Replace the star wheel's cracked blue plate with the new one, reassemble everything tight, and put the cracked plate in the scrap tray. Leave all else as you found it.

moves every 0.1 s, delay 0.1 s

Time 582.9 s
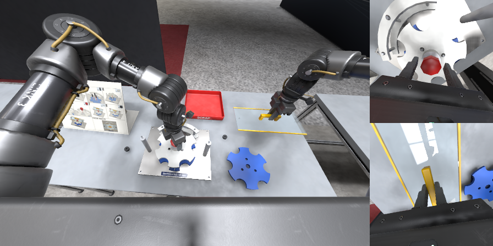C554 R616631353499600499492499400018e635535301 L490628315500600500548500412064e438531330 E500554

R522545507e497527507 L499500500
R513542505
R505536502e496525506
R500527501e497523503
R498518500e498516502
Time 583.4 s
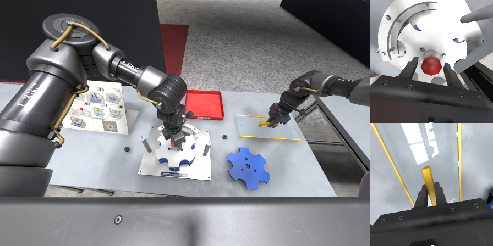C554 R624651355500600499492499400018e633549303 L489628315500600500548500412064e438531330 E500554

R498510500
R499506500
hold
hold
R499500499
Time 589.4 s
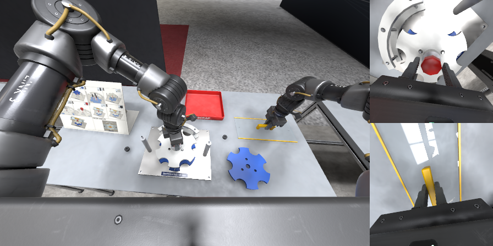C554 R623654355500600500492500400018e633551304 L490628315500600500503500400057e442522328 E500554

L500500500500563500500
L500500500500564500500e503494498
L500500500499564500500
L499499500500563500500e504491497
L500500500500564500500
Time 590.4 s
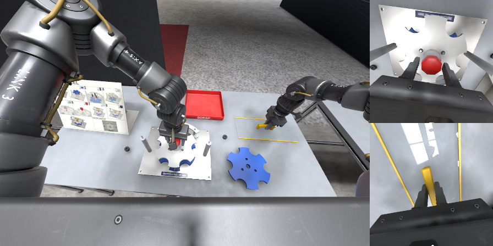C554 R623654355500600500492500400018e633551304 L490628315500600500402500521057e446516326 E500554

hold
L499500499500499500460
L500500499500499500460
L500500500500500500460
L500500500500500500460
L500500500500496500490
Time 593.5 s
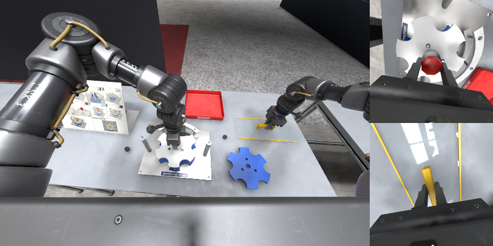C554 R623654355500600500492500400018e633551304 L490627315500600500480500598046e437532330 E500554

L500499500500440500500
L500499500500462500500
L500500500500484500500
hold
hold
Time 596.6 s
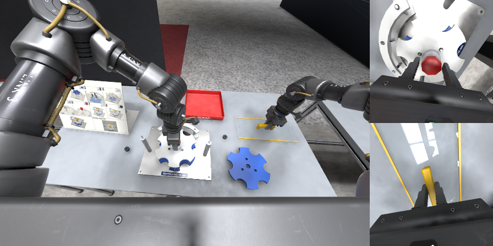C554 R623654355500600500492500400018e633551304 L490627315500600500479500402057e443520327 E500554

L500500500499564500500e504493497
L500500500499563500500
L500500500500563500500
L500500500500563500500
L500500500500560500500e505492497
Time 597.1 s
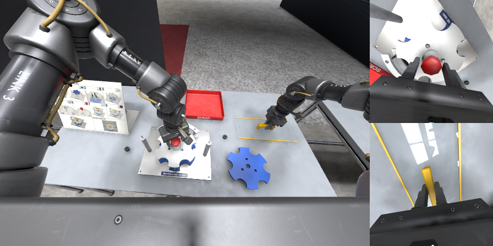C554 R623654355500600500492500400018e633551304 L490627315500600500403500476057e444517326 E500554

L500500500500538500500
L500500500500516500500
hold
L499500500
hold
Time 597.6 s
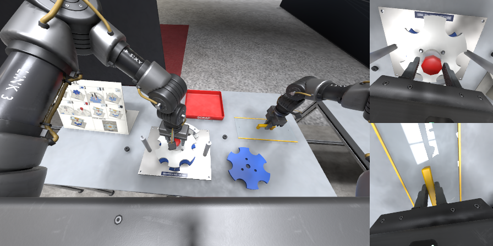C554 R623654355500600500492500400018e633551304 L490627315500600500403500522057e446516326 E500554

hold
L500500500500499500460
L500500500500500500460
L500499500500500500460
L500499500500500500460
L500499500500500500490
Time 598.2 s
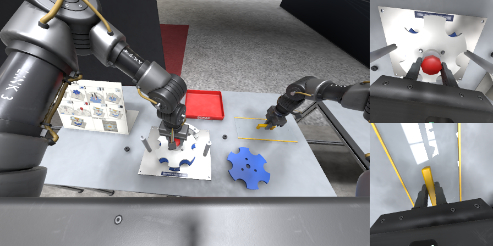C554 R623654355500600500492500400018e633551304 L490627315500600500402500522046e446516326 E500554

L500499500500500500490
L500499500500496500490
L500499500500475500500
L500499500500452500500
L500499500500440500500e497505502
L500499500500438500500
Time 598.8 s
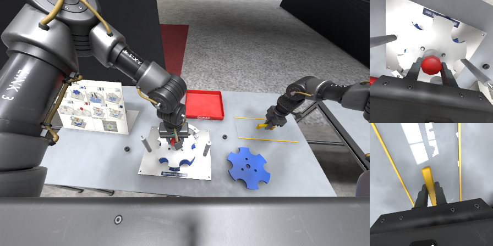C554 R623654355500600500492500400018e633551304 L490627315500600500403500478046e444517326 E500554

L500499500500436500500
L500499500500436500500e496506502
L500499500500436500500
L500499500500436500500
L500499500500437500500e496505502
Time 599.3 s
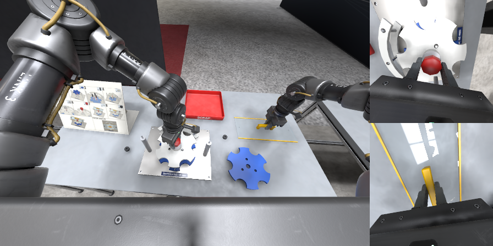C554 R623654355500600500492500400018e633551304 L490627315500600500478500403046e442521328 E500554

L500499500500437500500
L500499500500437500500
L500499500500437500500e498505501
L500499500500437500500
L500499500500437500500
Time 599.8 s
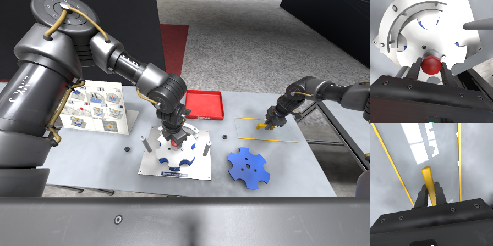C554 R623654355500600500492500400018e633551304 L490627315500600500578500437046e440524329 E500554

L500499500500437500500
L500499500500436500500e498504501
L500499500500436500500
L500499500500436500500
L500499500500436500500
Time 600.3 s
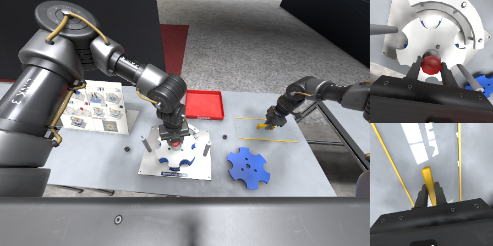C554 R623654355500600500492500400018e633551304 L490627315500600500591500542046e439528330 E500554

L500499500500437500500e498504501
L500499500500437500500
L500499500500436500500
L499499500500436500500e498506501
L499499500500437500500
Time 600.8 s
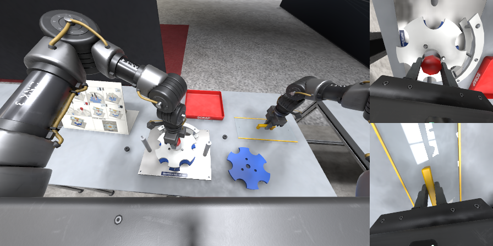C554 R623654355500600500492500400018e633551304 L490627315500600500501500600046e438531330 E500554

L499499500500437500500
L499499500500441500500e497505501
L500499500500461500500
hold
L500499500500497500500
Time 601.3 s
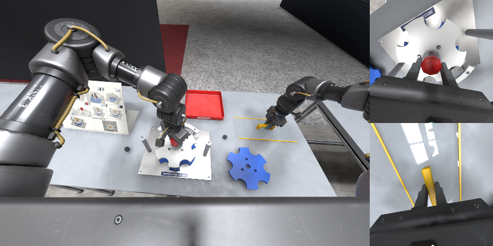C554 R623654355500600500492500400018e633551304 L490627315500600500423500564046e437533331 E500554

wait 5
L500498500
hold
hold
L500500500
hold
hold
hold
L500500500500500500511
hold
hold
hold
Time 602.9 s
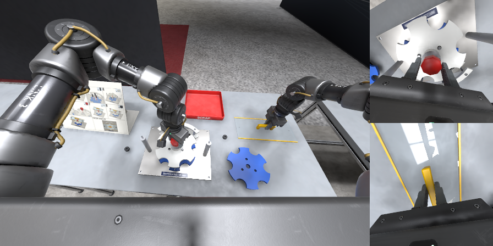C554 R623654355500600500492500400018e633551304 L490627315500600500422500563057e437533331 E500554

L500500500500509500500
L499499499500532500500
L499498499500553500500
L500499500500562500500e501492499
L500500500500563500500
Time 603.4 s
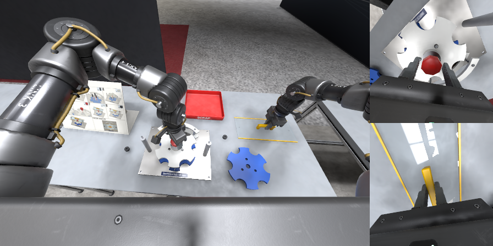C554 R623654355500600500492500400018e633551304 L490627315500600500463500593057e437532330 E500554

L500500500500563500500
L500499500500564500500e501492499
L499499500500563500500
L499500500500564500500
L500500500500563500500e504493498
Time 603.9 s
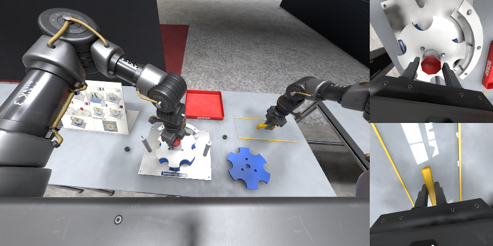C554 R623654355500600500492500400018e633551304 L490627315500600500568500574057e438529330 E500554

L500500500500563500500
L500500500500563500500
L500500500500564500500
L500500500500564500500e504492498
L500500500500563500500
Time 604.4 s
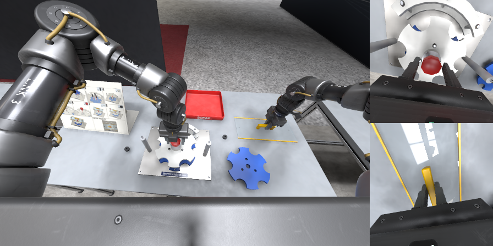C554 R623654355500600500492500400018e633551304 L490627315500600500596500471057e440525329 E500554

L500499500500563500500
L500499500500563500500e502493498
L499500500500564500500
L500500500500563500500e503492498
L500500500499563500500
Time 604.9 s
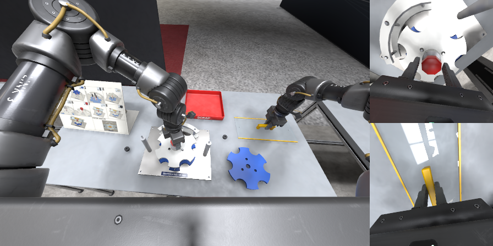C554 R623654355500600500492500400018e633551304 L490627315500600500516500401057e442521328 E500554

L500500500499563500500
L500500499500564499500e504493497
L499500500500563499500
L500499500500564500500
L500500500500562500500
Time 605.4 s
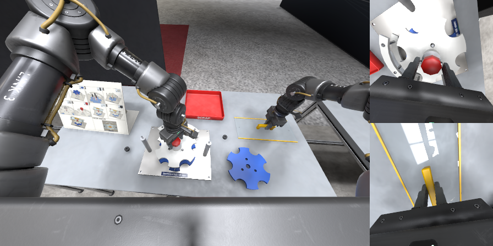C554 R623654355500600500492500400018e633551304 L490627315500600500418500442057e443518327 E500554

L500500500500563500500e505493497
L499500500500554500500
L500499500500531500500
L500500499500511500500
hold
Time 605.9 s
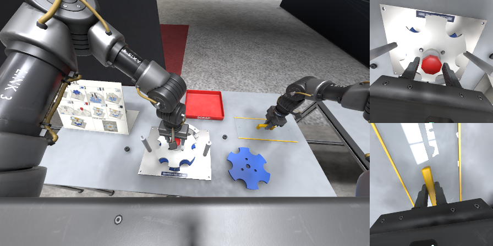C554 R623654355500600500492500400018e633551304 L490627315500600500402500522057e445516326 E500554

hold
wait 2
L499500500
L499501500
hold
hold
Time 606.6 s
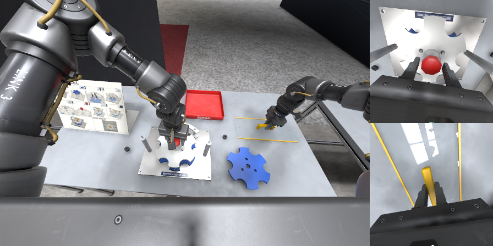C554 R623654355500600500492500400018e633551304 L490627315500600500402500522057e445516326 E500554

hold
L500500500500500500460
L500500500500500500460
L500500500500500500460
L500500500500500500460
L500500500500500500490
L500500500500500500490
L500500500500491500490
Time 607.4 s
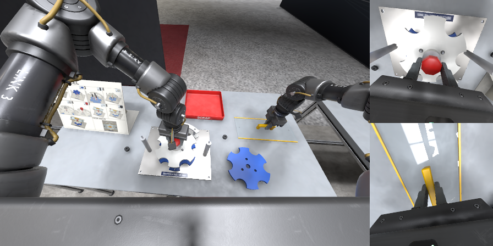C554 R623654355500600500492500400018e633551304 L490627315500600500402500522046e445516326 E500554

L500499500500468500500
L500499500500448500500
L500499500500438500500e497504502
L500499500500437500500
L500499500500436500500
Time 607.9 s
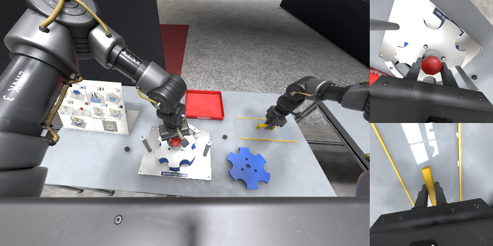C554 R623654355500600500492500400018e633551304 L490627315500600500412500452046e443519327 E500554

L500499500500436500500e496506502
L500499500500437500500
L500499500500437500500
L500499500500436500500e496506502
L500499500500437500500
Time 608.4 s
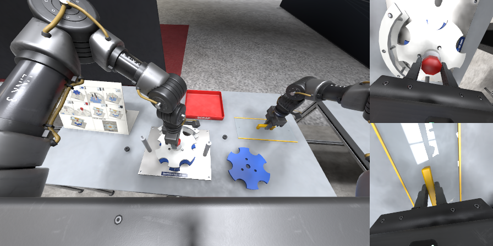C554 R623654355500600500492500400018e633551304 L490627315500600500505500400046e441523328 E500554

L500499500500436500500e498504501
L500499500500436500500
L500499500500436500500
L500499500500437500500e498505501
L500499500500436500500
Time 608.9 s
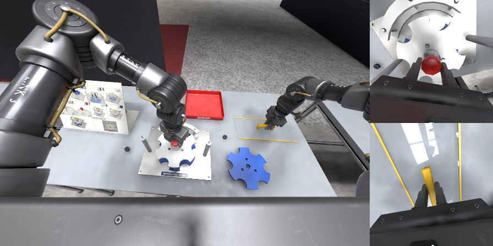C554 R623654355500600500492500400018e633551304 L490627315500600500592500461046e440526329 E500554

L500499500500436500500
L500499500500437500500
L500499500500437500500e498504501
L500499500500437500500
L500499500500437500500
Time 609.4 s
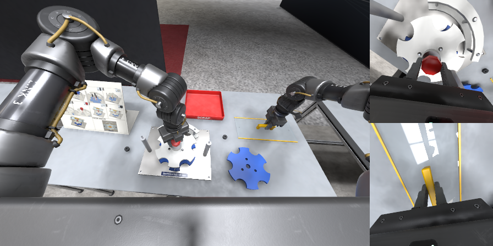C554 R623654355500600500492500400018e633551304 L490627315500600500575500567046e438529330 E500554

L500499500500437500500e498505501
L500499500500436500500
L500499500500436500500
L500499500500436500500e497504501
L500499500500437500500
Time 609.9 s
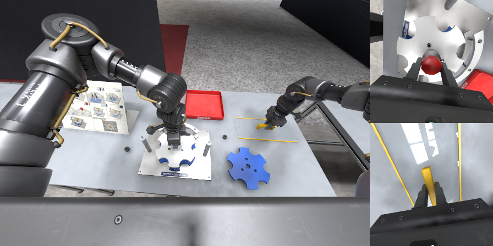C554 R623654355500600500492500400018e633551304 L490627315500600500473500596046e437532330 E500554

L500499500500447500500
L500499500500469500500
hold
hold
L500499500500500500500
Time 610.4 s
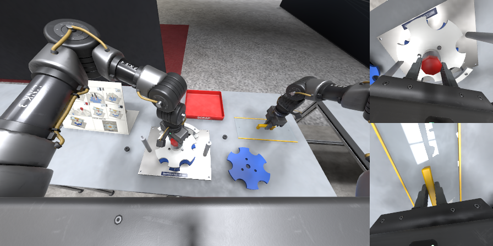C554 R623654355500600500492500400018e633551304 L490627315500600500423500564046e436533331 E500554

L500499500500500500511
hold
hold
hold
L499500500500501500500
L499500500500520500500
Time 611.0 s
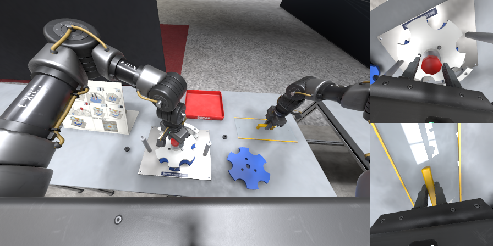C554 R623654355500600500492500400018e633551304 L490627315500600500423500564057e436533331 E500554

L500500500500544500500e502494499
L500500499500559500500
L500500499500562500500
L500500500500563500500e502493499
L500500500500563500500
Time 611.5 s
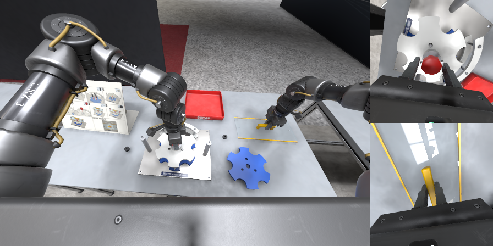C554 R623654355500600500492500400018e633551304 L490627315500600500507500600057e437530330 E500554

L500500500500563500500
L500500500500564500500
L500500500500564500500e504491498
L500500500500564500500
L499500500500564500500
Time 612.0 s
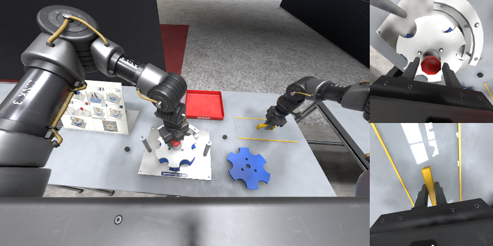C554 R623654355500600500492500400018e633551304 L490627315500600500593500537057e439527329 E500554

L500499500500563500500
L499500500500562500500e501493499
L500500499500564500500
L500500499500564500500
L500499500500563500500e503492498
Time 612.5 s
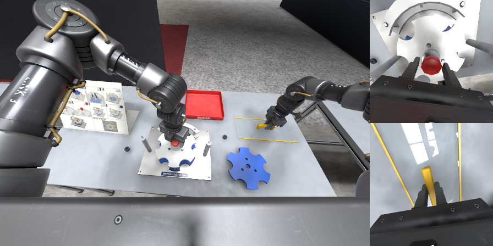C554 R623654355500600500492500400018e633551304 L490627315500600500574500433057e440524329 E500554

L499500500500563499500
L500500500500563500500
L500500500500564500500e505492497
L500499500500564500500
L500499500499563500500
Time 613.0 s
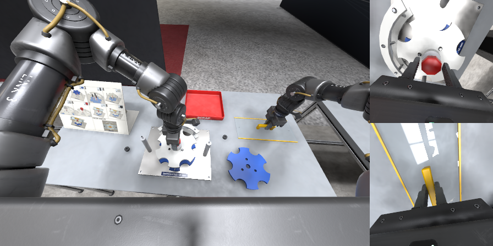C554 R623654355500600500492500400018e633551304 L490627315500600500472500404057e442520328 E500554

L499500500500563500500
L499500500500563500500e505493497
L500500500500564500500
L501500500500563500500
L500500500500561500500e505493497
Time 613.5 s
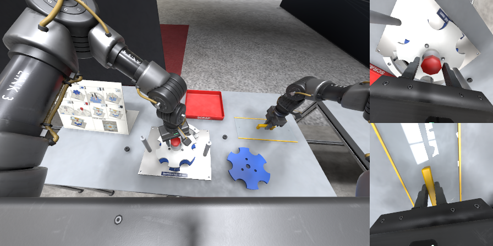C554 R623654355500600500492500400018e633551304 L490627315500600500401500483057e444517327 E500554

L499500500500543500500
L500500500500519500500
L500500499499504500500
hold
hold
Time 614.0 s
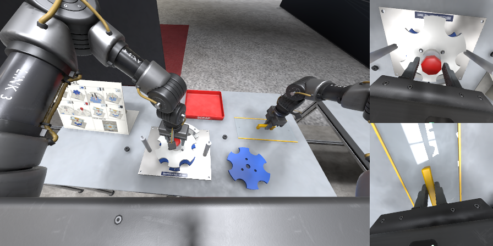C554 R623654355500600500492500400018e633551304 L490627315500600500402500522057e445516326 E500554

L500500500500500500460
L500500500500500500460
L500500500500500500460
L499500500500499500460
L500500500500500500490
L500500500500500500490
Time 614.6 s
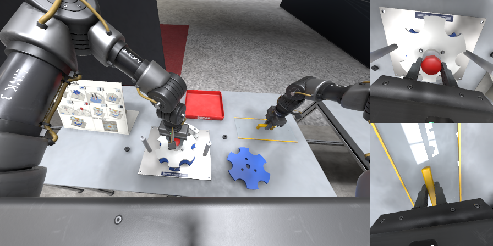C554 R623654355500600500492500400018e633551304 L490627315500600500402500522046e445516326 E500554

L500500500500491500490
L500500500500468500500
L500500500500447500500
L500500500500438500500e497505502
L500500500500437500500
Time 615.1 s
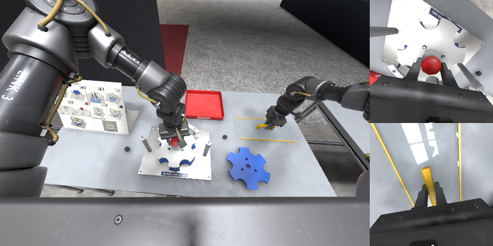C554 R623654355500600500492500400018e633551304 L490627315500600500408500461046e443518327 E500554

L500500500500436500500
L500500500500437500500
L500500500500436500500e499505501
L500500500500436501500
L500500500500437501500
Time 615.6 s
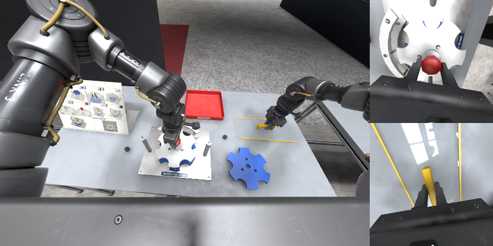C554 R623654355500600500492500400018e633551304 L490627315500600500495500400046e442521328 E500554

L500500500500436500500
L500500500500436500500
L500500500500437500500e499505501
L500500500500436500500
L500500500500437500500
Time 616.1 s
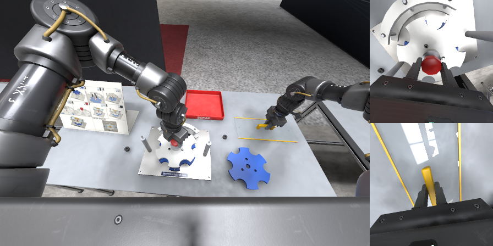C554 R623654355500600500492500400018e633551304 L490627315500600500588500452046e440524329 E500554

L500500500500436500500
L500499500500437500500e498504501
L500499500500436500500
L500499500500436500500
L500498500500437500500e498503501
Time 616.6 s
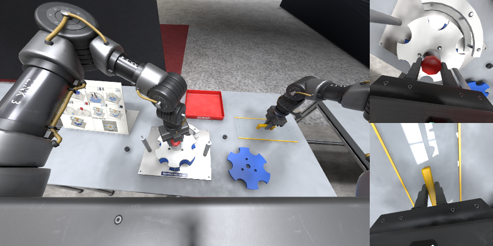C554 R623654355500600500492500400018e633551304 L490626315500600500581500558046e438528330 E500554

L500498500500437500500
L500498500500436500500
L500499500500436500500
L499499500500437500500e497504501
L500499500500445500500
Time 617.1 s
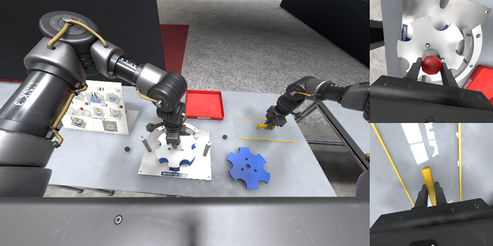C554 R623654355500600500492500400018e633551304 L490626315500600500483500599046e437530330 E500554

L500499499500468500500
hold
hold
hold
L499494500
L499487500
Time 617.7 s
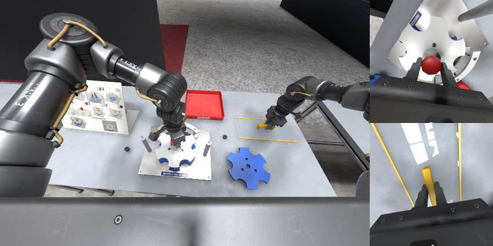C554 R623654355500600500492500400018e633551304 L490625315500600500456500590046e437530330 E500554

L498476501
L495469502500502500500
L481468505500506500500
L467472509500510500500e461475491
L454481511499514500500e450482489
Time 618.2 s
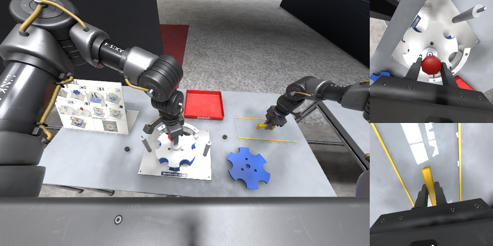C554 R623654355500600500492500400018e632551304 L484612317500600500462500592046e427519327 E500554

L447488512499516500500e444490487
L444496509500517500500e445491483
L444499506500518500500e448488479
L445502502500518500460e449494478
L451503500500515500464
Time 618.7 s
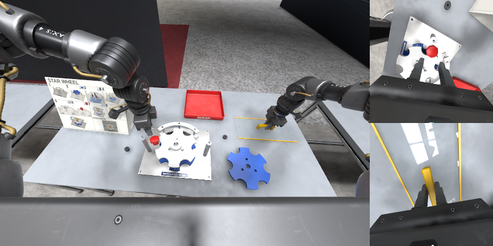C554 R623654355500600500492500400018e633551304 L458608321501600500490500599036e399514318 E500554

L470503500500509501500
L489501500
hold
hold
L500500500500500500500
